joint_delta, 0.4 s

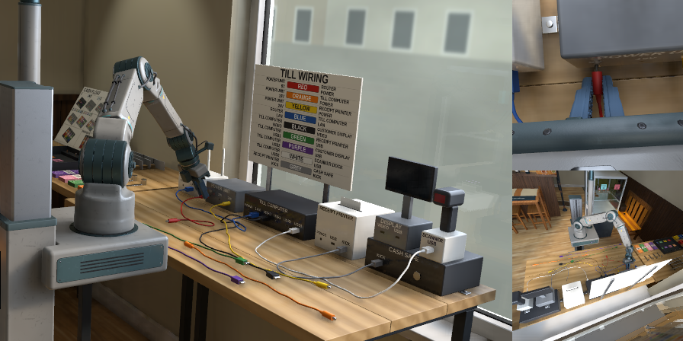R joints -55 55 -22 82 -4 24 47, 619 399 856, 48 1 -88, 3 -100 1, 12. Torso joints 521. Base. Camera -694 -1531 1410, 61 77 -19, 79 -61 7

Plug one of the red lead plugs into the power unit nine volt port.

R520517508464502514489488 B500500501
